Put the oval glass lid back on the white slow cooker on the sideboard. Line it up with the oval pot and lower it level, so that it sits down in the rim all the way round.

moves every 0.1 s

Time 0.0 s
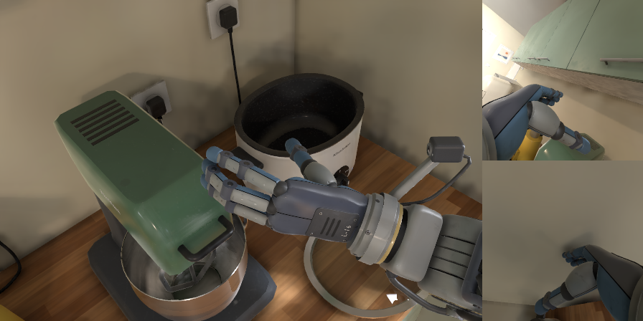C545 R628575373445507583577544547081t513490603i518589604m503590605r489590602e592536257 L498572325445501583578537551081t513510603i518411604m503411605r489410602e556530241

R501499499 L501499499
Lm500501500
Li498500500m500516499r500509501
Li496500500m500537488r500536496
Li496500500m501546468r502553473
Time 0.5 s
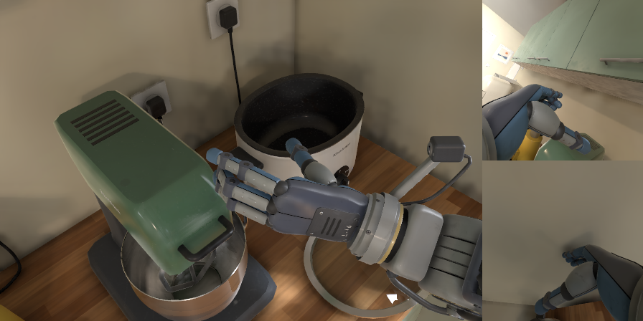C545 R629575373445507583577543547081t513490603i518589604m503590605r489590602e592536257 L498572325445501583578537551073t513510603i515411604m503439599r489435601e556530241

Li497500500m502534463r502543457
Lr502519463
hold
Lm500501494r500501494
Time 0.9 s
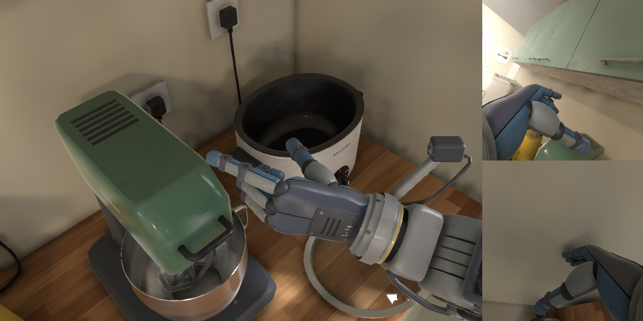C545 R629575373445507583577543547081t513490603i518589604m503590605r489590602e592536257 L498572325445501583578537551061t513511603i513411604m505463567r491467560e556530241

Lt500499500i500501500r500500496
L500500501499501500500t500495501i500504501
L500502505497503499500t500494501i500506501r500499498
L500505513494505496500t500488502i500512502m500500499r500499498
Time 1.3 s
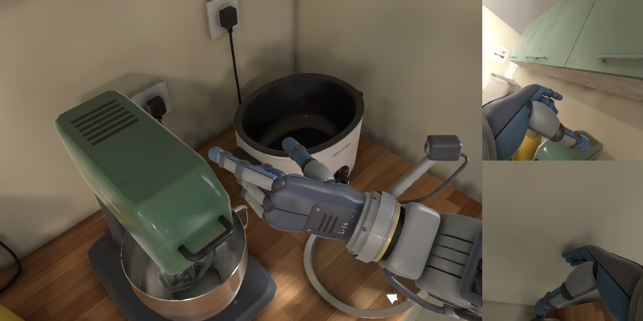C545 R629575373445507583577543547081t513490603i518589604m503590605r489590602e592536257 L497573328447504585580538547052t513505604i513417605m505464563r491466556e556530241

L501508522491509494500t500498500i500502500r500500499
L503515529488512493500
L506522534485514492500
L510527536484514492500
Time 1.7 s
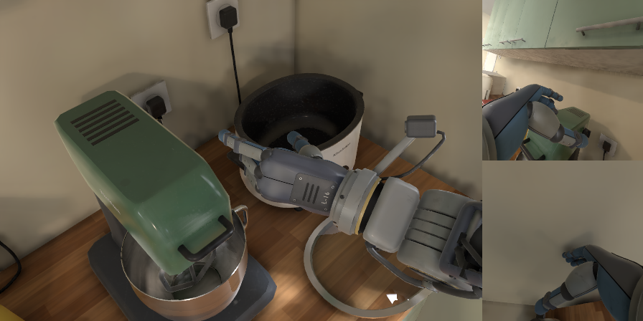C545 R629575373445507583577543547081t513490603i518589604m503590605r489590602e592536257 L499580340463523590589535528050t513504604i513418605m505463562r491466555e555530243

L514530534486513492500
L519534529488512493500
L522536524490510494500
L524537521491508495500
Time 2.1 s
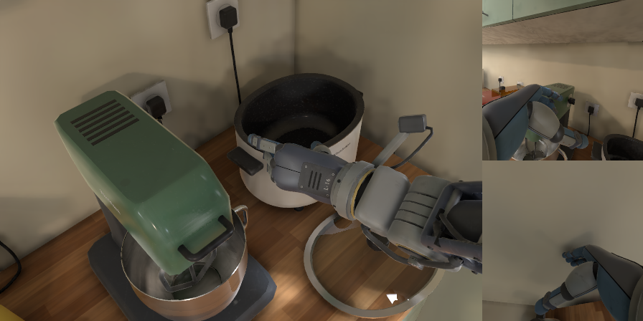C545 R629575373445507583577543547081t513490603i518589604m503590605r489590602e592536257 L508598354484545588596528504051t513504604i513417605m505463562r491466555e551532253

L525539517493507495500
L527540513495506495500
L528540509496505496500
L529540507497504497500
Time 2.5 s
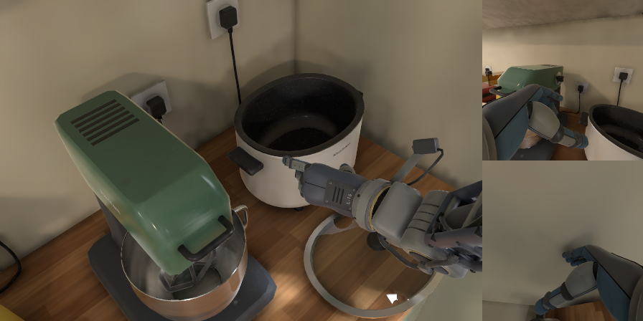C545 R629575373445507583577543547081t513490603i518589604m503590605r489590602e592536257 L520617360494552585598521494051t513504604i513417605m505463562r491466555e547535267

L529541505497503496500
L529541502498503496500
L529541499499502496500
L529541498500502496500
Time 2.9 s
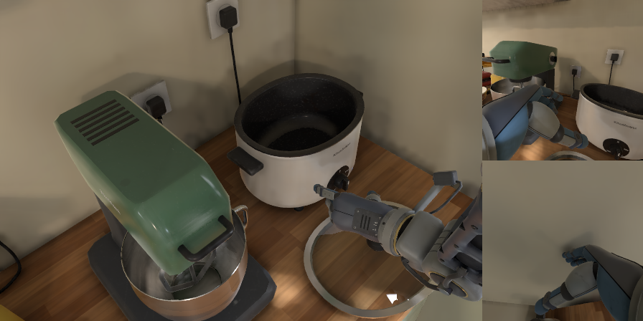C545 R629575373445507583577543547081t513490603i518589604m503590605r489590602e592536257 L533635362501555584598515489051t513504604i513417605m505463562r491466555e546542283

L529541497500502495500
L528540494500502494500
L527539492500502494500
L523535492500502494500
